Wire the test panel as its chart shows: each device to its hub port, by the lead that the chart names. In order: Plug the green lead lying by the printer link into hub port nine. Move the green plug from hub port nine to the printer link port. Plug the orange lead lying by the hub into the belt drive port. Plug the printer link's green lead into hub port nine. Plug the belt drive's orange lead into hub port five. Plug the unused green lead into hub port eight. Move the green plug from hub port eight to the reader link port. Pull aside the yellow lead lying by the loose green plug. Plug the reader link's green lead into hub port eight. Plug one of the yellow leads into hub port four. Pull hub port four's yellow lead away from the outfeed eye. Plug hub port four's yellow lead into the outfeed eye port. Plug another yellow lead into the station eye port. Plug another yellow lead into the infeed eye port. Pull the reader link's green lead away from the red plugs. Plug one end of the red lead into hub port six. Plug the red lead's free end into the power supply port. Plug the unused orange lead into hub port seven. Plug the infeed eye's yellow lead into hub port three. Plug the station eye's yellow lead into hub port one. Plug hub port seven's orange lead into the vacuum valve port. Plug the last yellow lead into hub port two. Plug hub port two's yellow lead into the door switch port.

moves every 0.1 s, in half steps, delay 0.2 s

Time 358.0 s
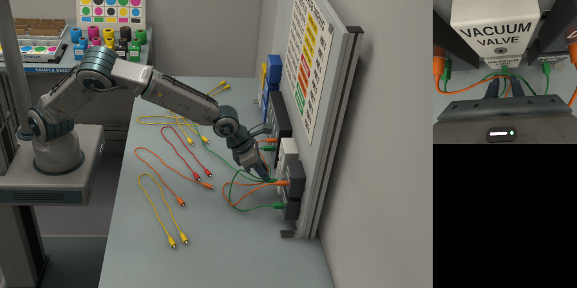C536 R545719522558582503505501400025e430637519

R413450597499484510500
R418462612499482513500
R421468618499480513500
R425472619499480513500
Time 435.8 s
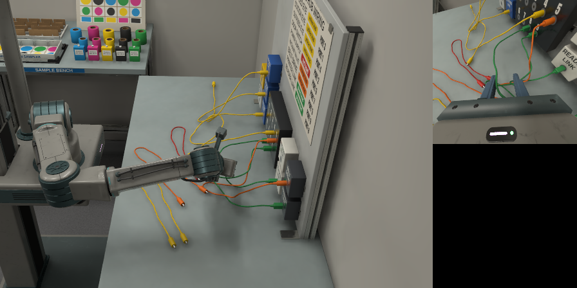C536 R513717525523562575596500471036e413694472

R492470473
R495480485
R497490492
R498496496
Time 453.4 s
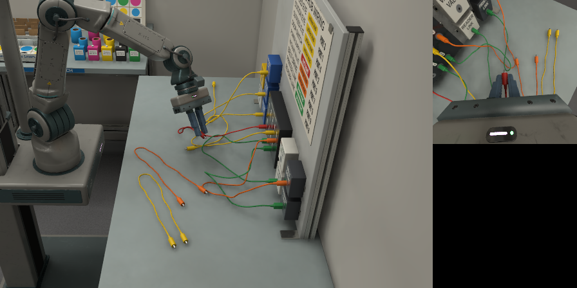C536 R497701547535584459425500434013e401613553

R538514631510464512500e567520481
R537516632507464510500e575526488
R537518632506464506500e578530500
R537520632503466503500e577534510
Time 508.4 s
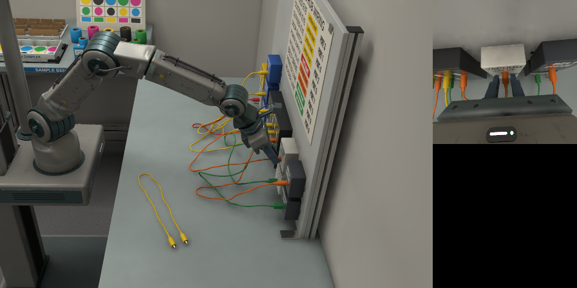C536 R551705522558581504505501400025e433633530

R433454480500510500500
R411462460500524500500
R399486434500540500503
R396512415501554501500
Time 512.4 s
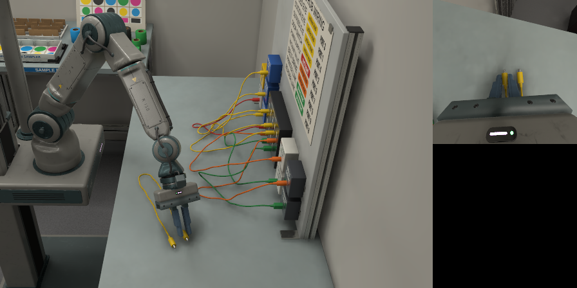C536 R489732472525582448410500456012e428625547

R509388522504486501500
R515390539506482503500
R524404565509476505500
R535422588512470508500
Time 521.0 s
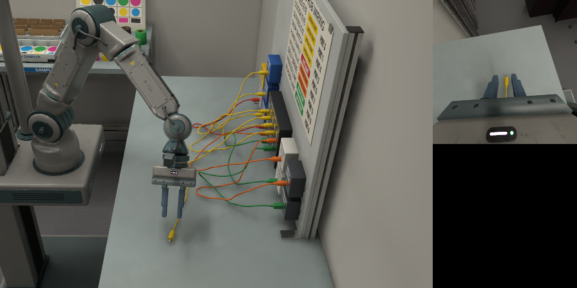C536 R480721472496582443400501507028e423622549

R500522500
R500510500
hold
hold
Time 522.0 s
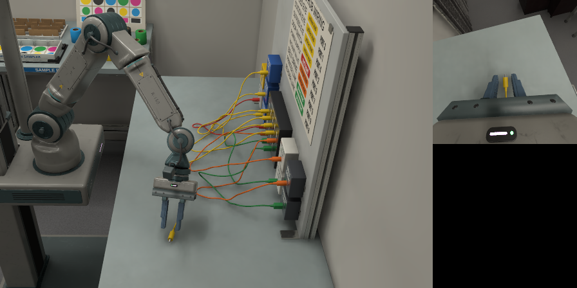C536 R479730472492582443401501514028e430626548

R502528504500502500500
R500520503
R500512500
hold
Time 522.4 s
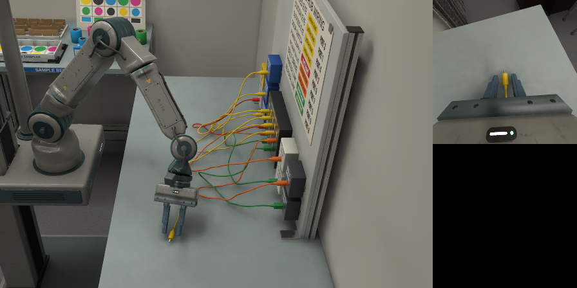C536 R480736473491582443401500516028e435630549

R500502500
R500500500500500500472
hold
R500500500
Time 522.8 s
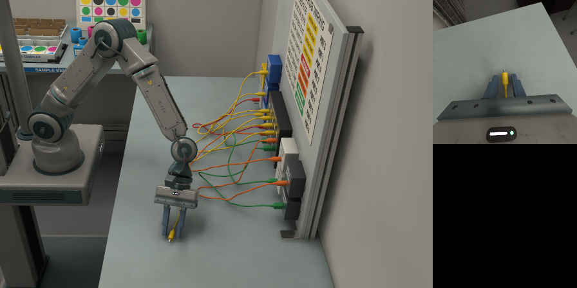C536 R480737473491582443401500516027e436630549

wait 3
R500490500
R500478500500498500500
R500454500500496500500
R499432501501494501500
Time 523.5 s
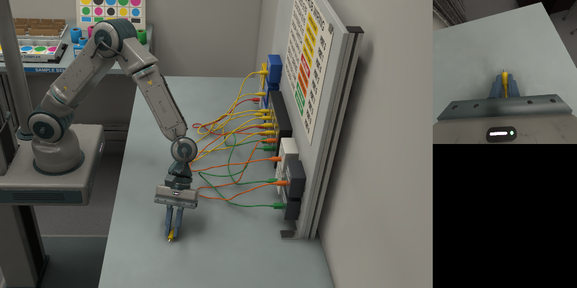C536 R480737473490582443401500516012e436630549

R499406504503490500500
R495390509507488501500
R486380520514484505500
R477382536523480511500
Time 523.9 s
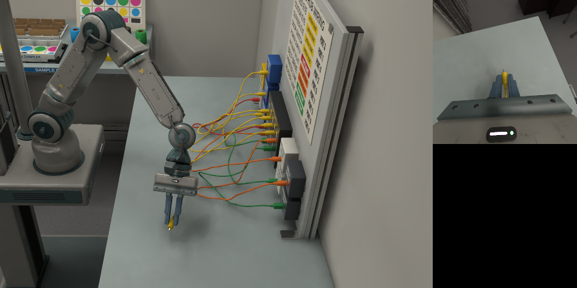C536 R480724474493582443401500512012e427624550

R463398562537476519500
R452422585550474526500
R444456602557476533500
R443484615557478538500
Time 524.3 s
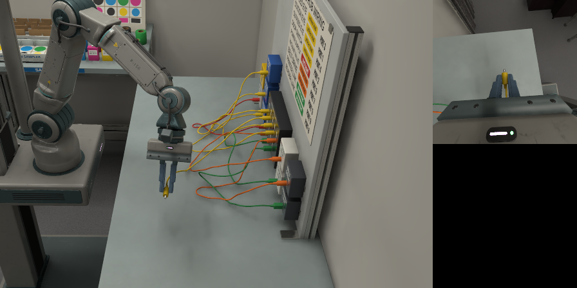C536 R475700481494589455400492497012e410616551

R451500627553478540500
R462504638543478539500
R479506646532474533500
R495508647522470526500
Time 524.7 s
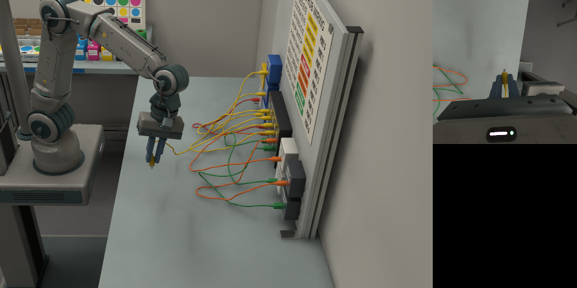C536 R464694503476596488407474474012e404614551

R510508645515468519500
R520508644509468514500
R529506641504466507500
R533506639503464503500
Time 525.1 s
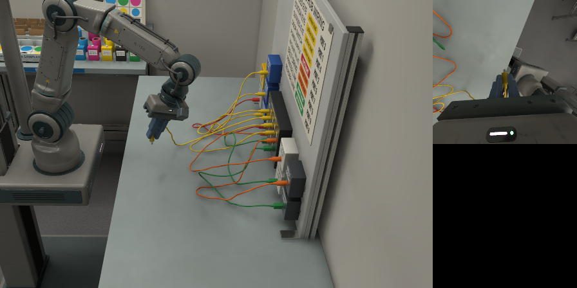C536 R462696532460592497421464451012e405614556

R536506636501464499500
R540508638501462499500
R546506635500462494500
R551506635498460490500
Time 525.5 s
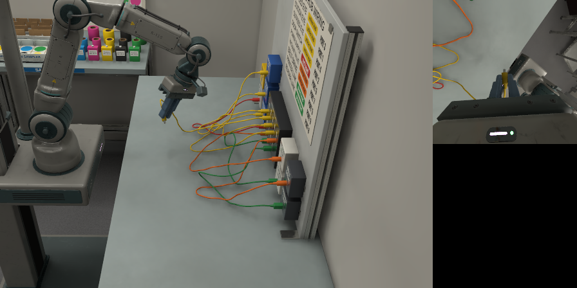C536 R468697561459590488436462433012e410615562

R560506629498460482500
R567506627501458476500e535520539
R576506623503458467500
R585506617505458460500
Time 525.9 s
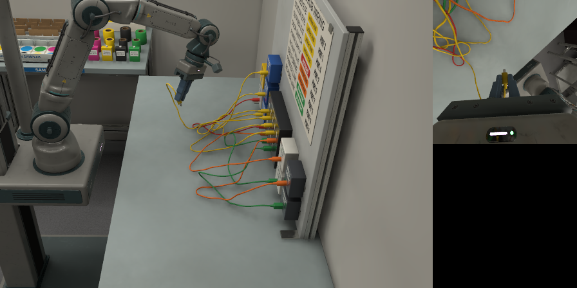C536 R478698588470592477455465418012e418619571

R593506611506460453500
R599506605509462447500
R606506598513464443500
R608504592514466442500
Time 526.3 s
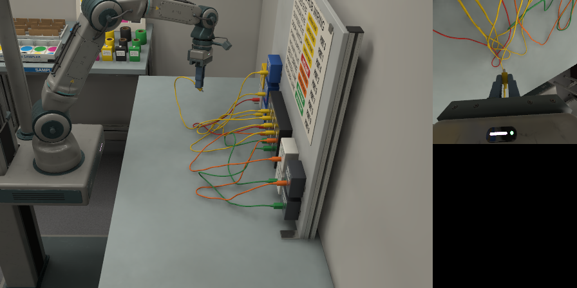C536 R494699613501597475474476407012e423623579

R608510581517470447500
R606516571516474454500
R599520550512478467500
R589522535508482477500
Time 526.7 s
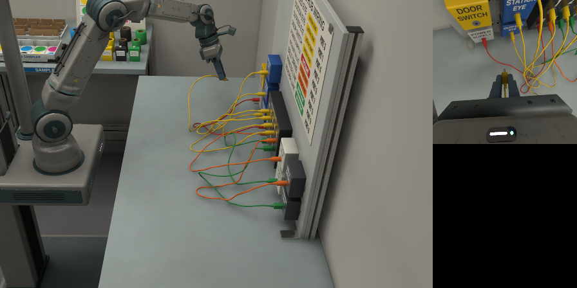C536 R515700632541590488490492401012e425626585

R572522514507488487500
R555520503504492493500
R538514498
R521510498
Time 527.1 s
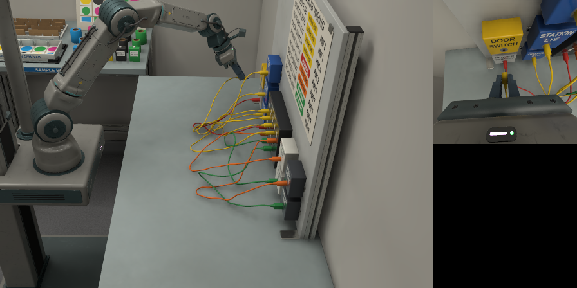C536 R533705641556583501502499400012e433632589

R511504497500498500500
hold
hold
hold
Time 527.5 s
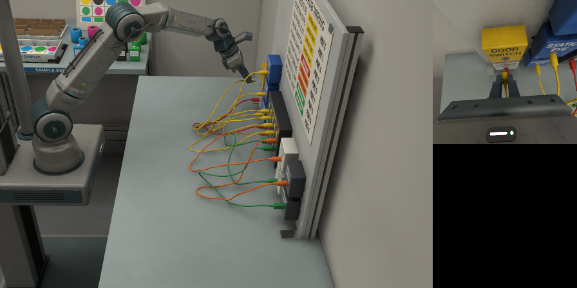C536 R538707641557582502505500400012e437635589

hold
R508494497500500497500
R517488494501502496500
R520488494
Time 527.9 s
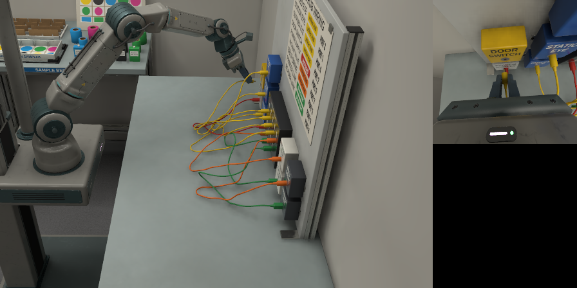C536 R538707641557582503505500400012e437635589

R520492494500500497500
R516496498
R511496500
R508498500
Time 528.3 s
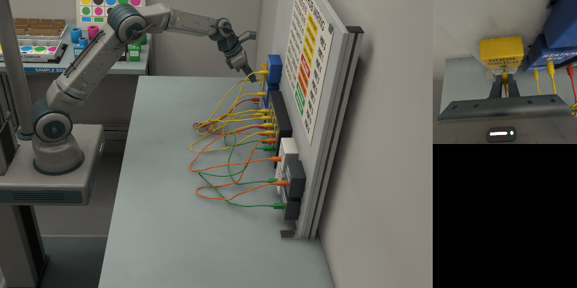C536 R542705640559581503505500400012e438636589

R508500500
R513500498
R516500498
R514500500501500499500
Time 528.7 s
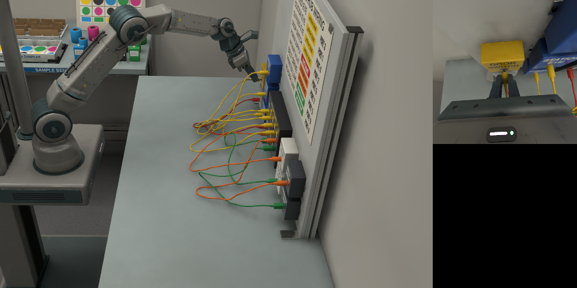C536 R544704640559581503505500400012e439637589

hold
hold
R516502501
R521504501
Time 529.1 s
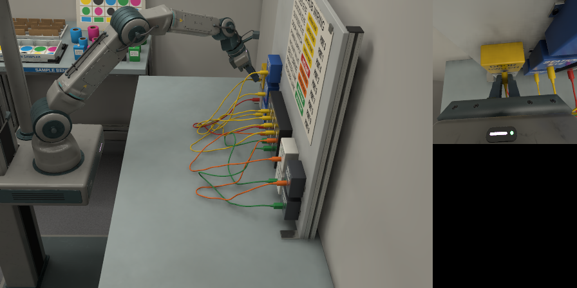C536 R544704640558581503505500400012e440639589

R524504501
R521504501
hold
R517504500
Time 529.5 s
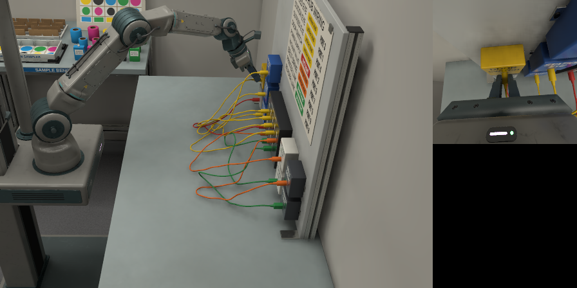C536 R546704640558581503505500400012e441640590

R508502500
R499500499
R496500499
hold
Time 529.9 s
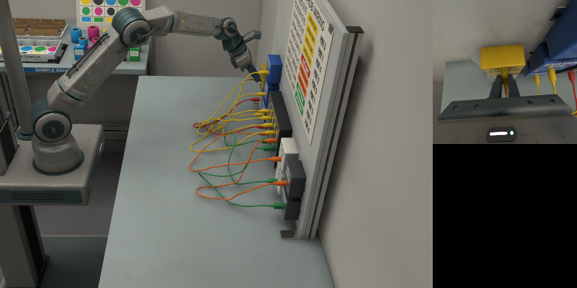C536 R546705640558581503505500400012e441640590

hold
R497500500499502501513
hold
hold
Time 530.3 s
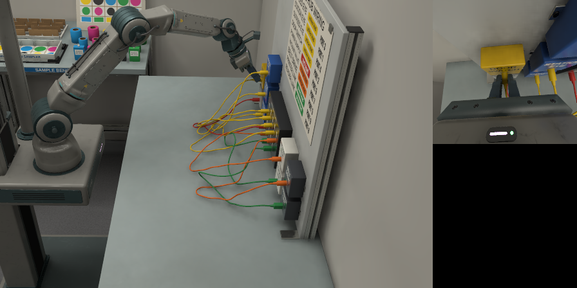C536 R546705640560580504505501400012e440638589

hold
R499498499
R494494500
R487486499
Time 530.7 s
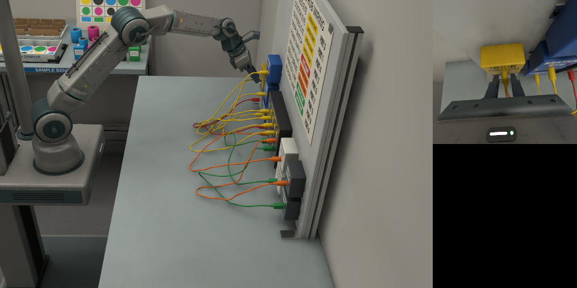C536 R545705640559581503504500400025e440639590

R476474499
R462462499e473470482
R442452503500500503500e459460480
R424450507500500506507e447456483
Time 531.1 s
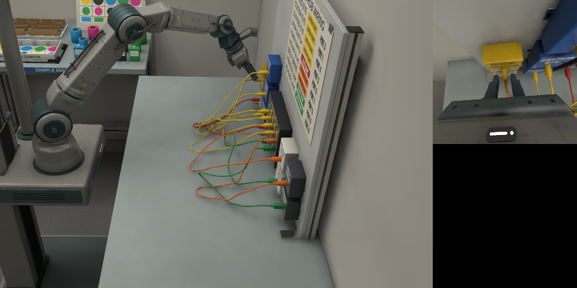C536 R542701640559581503504500400025e438636589

R406458518500500508500e442458489
R393472528499500513505
R386484535499500516500
R384490541499500518506
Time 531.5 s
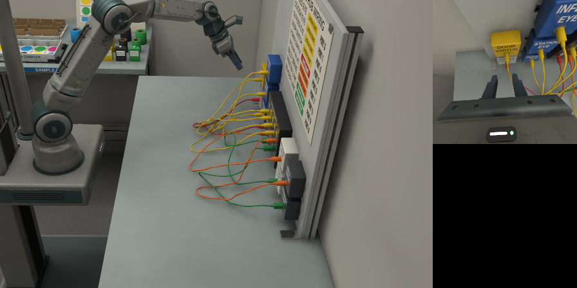C536 R525692643556583503504501400038e428628586

R382492542499500518500
R382492542498500520506
R384492541498500520500
R382492542499500518506
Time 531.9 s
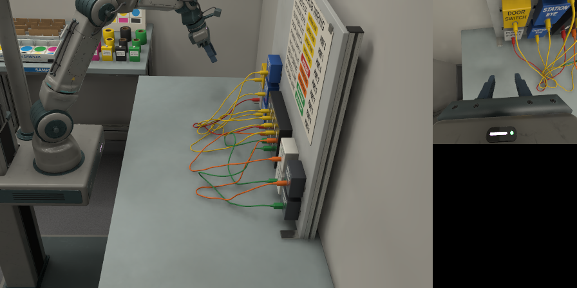C536 R502690650546589502505500400050e418622585

R385492539499500518500
R389492538499500518503
R405492533499500516500
R423496529499500513500
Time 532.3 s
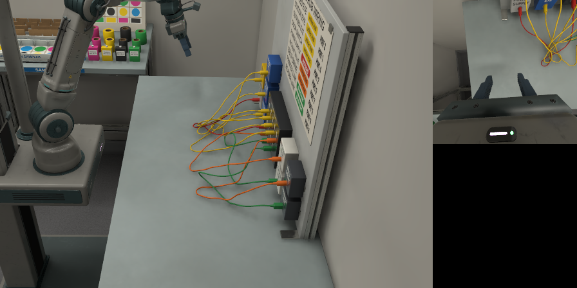C536 R478688659534594501505500400059e410619586

R447498518499500510500
R468498511
R486498503500500503500
hold
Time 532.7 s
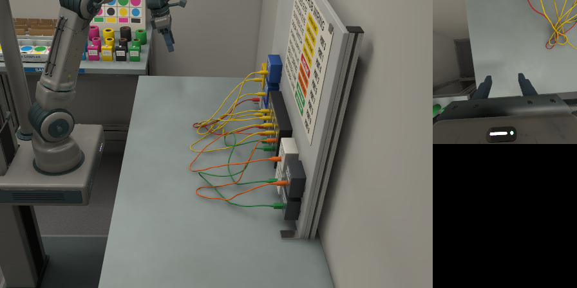C536 R463687663527596501505499400059e407618587

hold
hold
hold
hold
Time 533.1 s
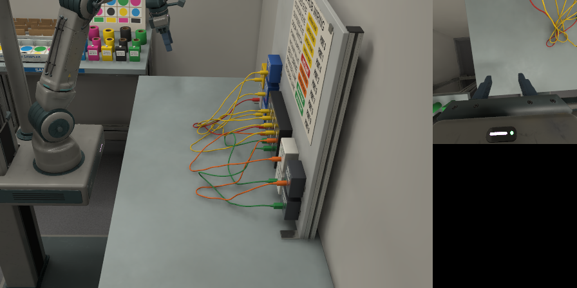C536 R462687664526597501505500400059e406618587

hold
hold
hold
hold
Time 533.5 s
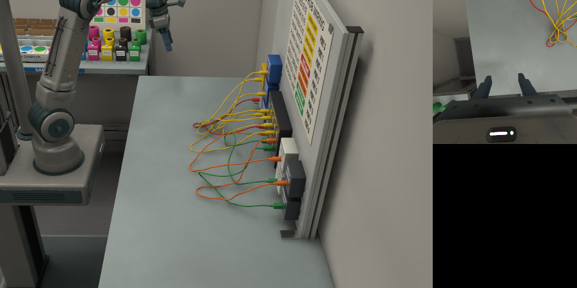C536 R462687664526597501505500400059e406618587

hold
hold
hold
hold
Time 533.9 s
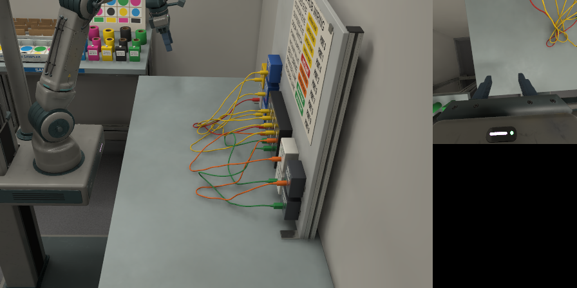C536 R462687664526597501505500400059e406618587

done
